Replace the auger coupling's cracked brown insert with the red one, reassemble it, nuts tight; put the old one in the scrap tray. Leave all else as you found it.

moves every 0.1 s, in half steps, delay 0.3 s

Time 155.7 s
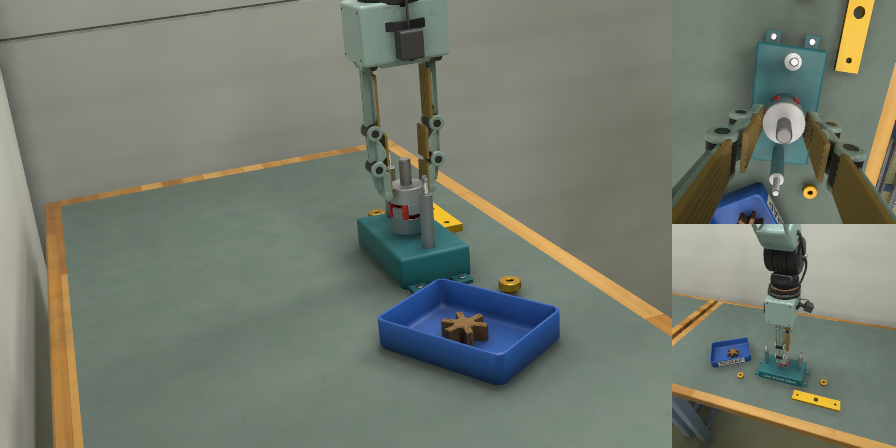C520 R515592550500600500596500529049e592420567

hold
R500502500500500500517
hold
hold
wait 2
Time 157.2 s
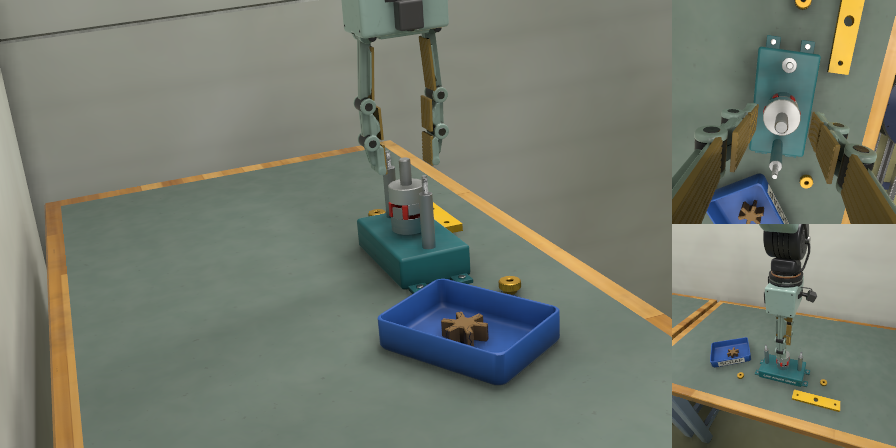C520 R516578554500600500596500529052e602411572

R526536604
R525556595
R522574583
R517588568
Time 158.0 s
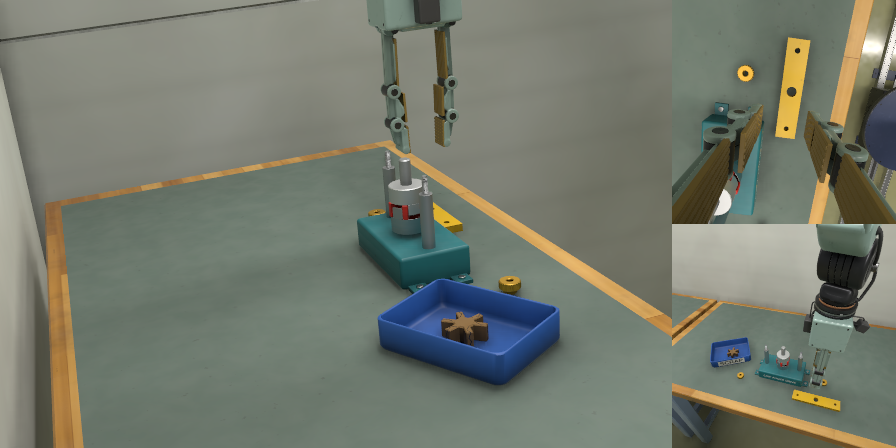C520 R526592591500600498596500529052e595415592

R501548498
R500520500
hold
hold
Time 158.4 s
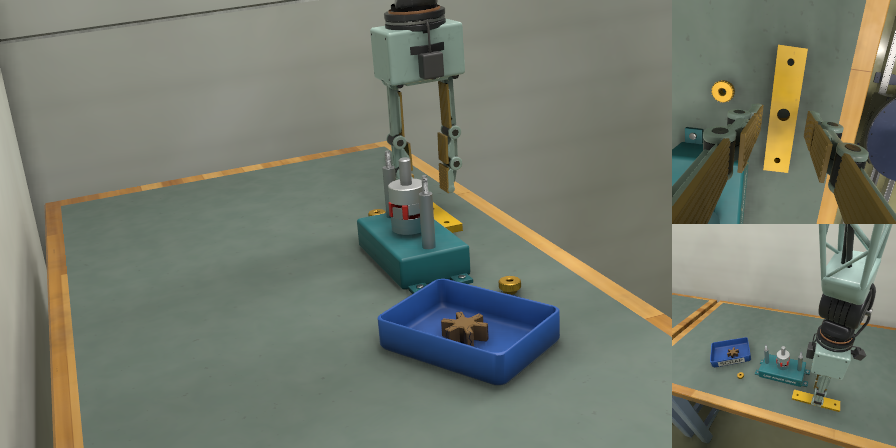C520 R526611593501600499596499529052e585425592

hold
R498518499
R498532499
R498530499500498500474
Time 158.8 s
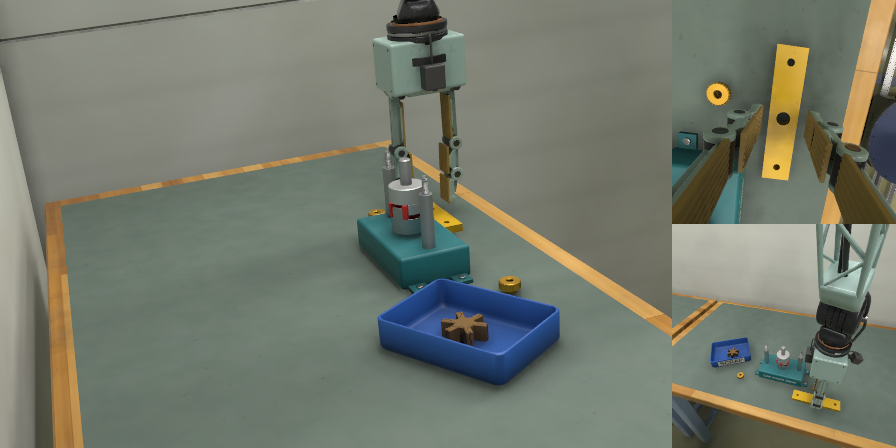C520 R526612593500600500596500529052e585425592

hold
hold
hold
hold
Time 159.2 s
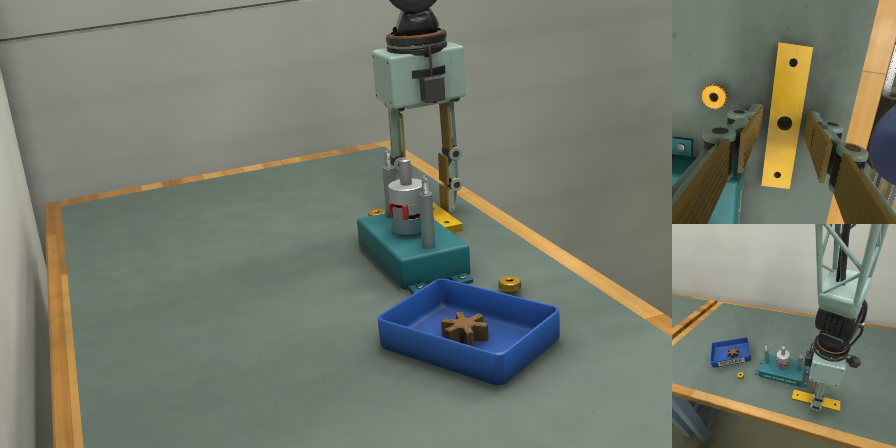C520 R526617593500600500596500530052e582428592

hold
hold
hold
R500472500
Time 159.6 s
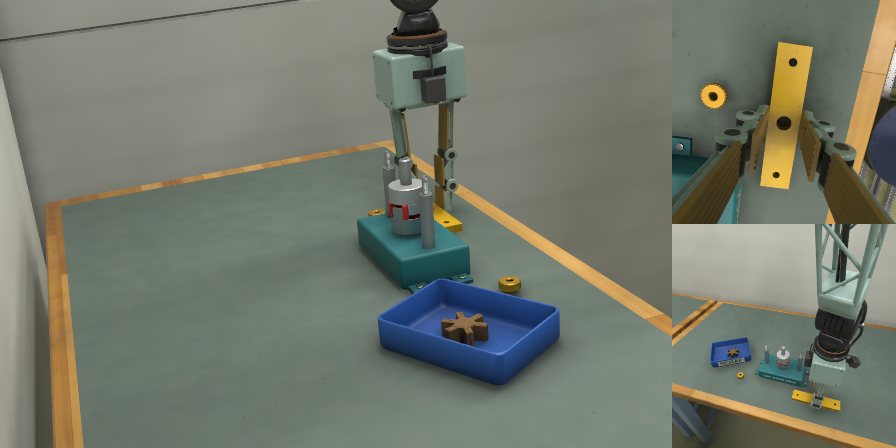C520 R526616593500600500596500530035e582428592

R501440498
R500406489
R492394477
R487394458
R483400441
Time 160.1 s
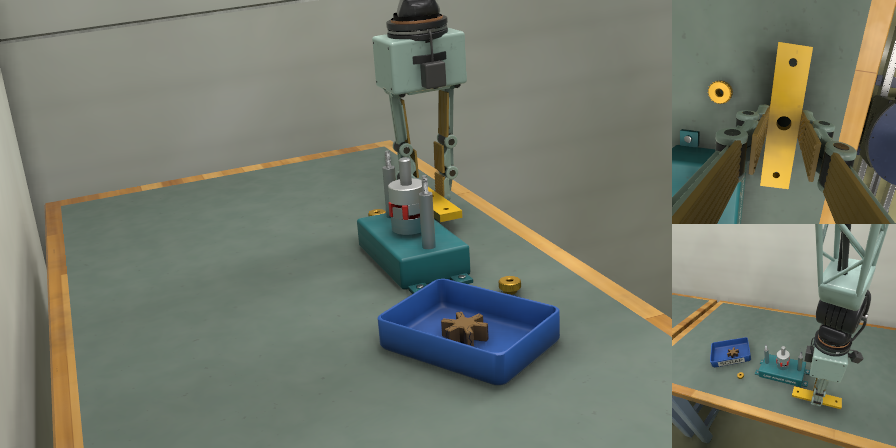C520 R526606592499600500596501529035e589421591

R481414425
R478422413
R475438403
R475450399
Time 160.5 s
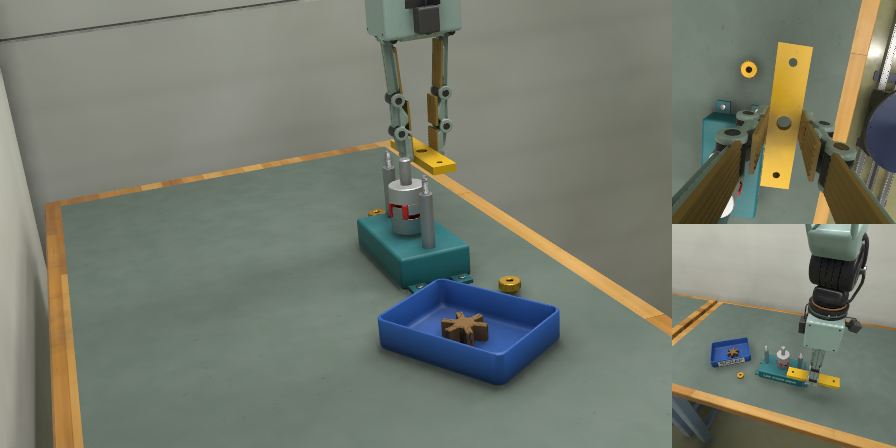C520 R523585581500600501596500529035e600411585

R474468396
R474484400497500501500
R479510426
R490524457
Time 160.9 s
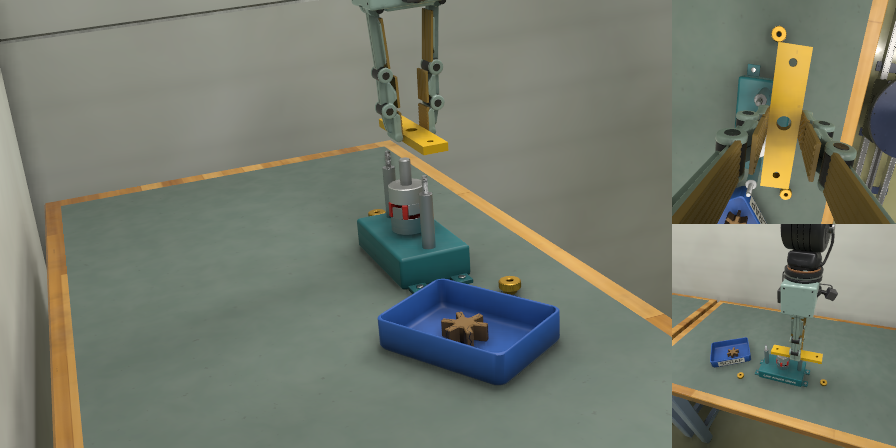C520 R518574561501600501596499529035e603410574

R494522482
hold
hold
hold
